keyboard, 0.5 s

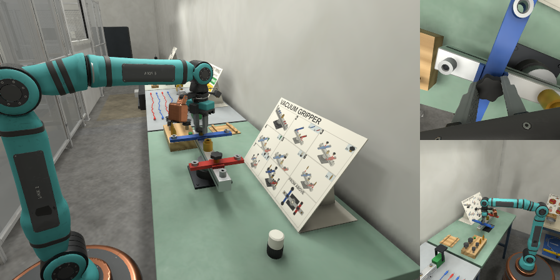R -43 365 919, 0 100 0, 75 0 -66, 33. Camera 513, -1 41 91, 100 2 0

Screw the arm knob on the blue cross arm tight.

> r1 q9 z17
